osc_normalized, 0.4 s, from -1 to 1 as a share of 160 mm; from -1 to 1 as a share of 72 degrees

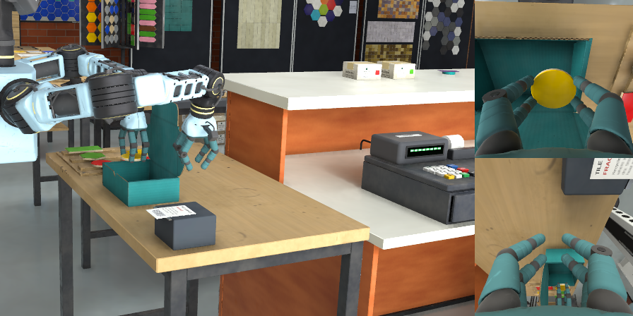R 468 -290 143, 0 26 -97, -100 0 0, 24, tips 19 -20 131, 19 20 131, -19 20 131, -19 -20 131. L 429 56 84, 0 2 -100, -1 100 2, 55, tips 19 35 131, 19 -36 131, -19 -35 131, -19 35 131. Base. Camera -267 -1884 581, 46 86 -24, 88 -46 4

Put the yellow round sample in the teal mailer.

[0.000, -0.003, -0.001, 0.000, 0.000, 0.000, 0.57, 0.000, 0.000, 0.000, 0.000, 0.000, 0.000, 0.000, 0.000, 0.000, 0.000, 0.000, 0.000, 0.001, -0.227, -0.003, 0.000, 0.000, 0.000, 0.28, 0.000, 0.000, 0.000, 0.000, 0.000, 0.000, 0.000, 0.000, 0.000, 0.000, 0.000, 0.000, 0.000, 0.000, 0.000]
